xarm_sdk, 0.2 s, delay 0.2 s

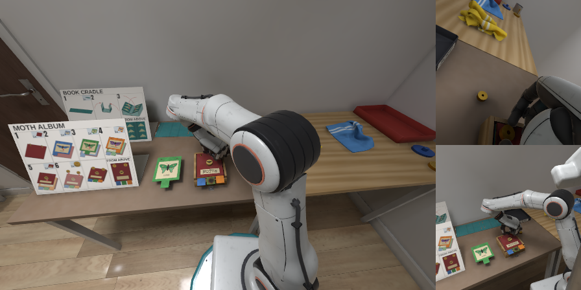R 492 194 57, 2 0 -100, -20 -98 0, 12, tips 24 43 154, 25 90 156, 9 61 92, -13 58 82, -30 58 74. Base. Camera 23 163 594, 71 4 -70, 6 -100 0
arm.set_servo_cartesian([491.5, 194.5, 57.1, -179.9, -1.3, -11.4])
arm.set_gripper_position(73)
arm.move_thumb(24.4, 42.6, 154.2)
arm.move_index(25.0, 90.0, 155.7)
arm.move_middle(9.4, 61.1, 92.4)
arm.move_ring(-13.5, 58.1, 82.3)
arm.move_little(-30.5, 58.5, 74.4)
base.move(0.0, 0.0, 0.0)

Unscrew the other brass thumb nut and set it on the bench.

arm.set_servo_cartesian([494.2, 197.1, 55.4, -179.6, -0.4, -62.8])
arm.set_gripper_position(65)
arm.move_thumb(25.2, 43.4, 154.3)
arm.move_index(25.0, 89.8, 155.6)
arm.move_middle(8.4, 61.6, 104.4)
arm.move_ring(-14.5, 57.1, 92.8)
arm.move_little(-29.4, 55.5, 84.4)
base.move(0.2, 0.1, 0.0)
